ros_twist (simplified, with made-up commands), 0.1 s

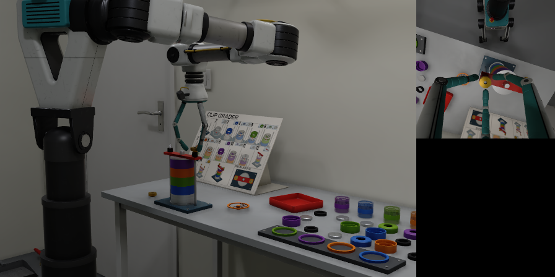R 467 -124 1004, 0 0 -100, 53 85 0, 39, tips 0 -26 199, 23 13 199, -23 13 200. Base. Camera -1041 -951 1283, 88 45 -14, 46 -89 -1

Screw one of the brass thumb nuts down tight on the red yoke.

twist: {linear: {x: -0.005, y: 0.000, z: 0.003}, angular: {x: 0.01, y: 0.00, z: 2.00}}
gripper: {position: 0.039}
thumb: {thumb_x: 0.000, thumb_y: 0.000, thumb_z: 0.000}
index: {index_x: 0.000, index_y: 0.000, index_z: 0.000}
middle: {middle_x: 0.000, middle_y: 0.000, middle_z: 0.000}
cmd_vel: {linear: {x: 0.000, y: 0.000}, angular: {z: 0.00}}
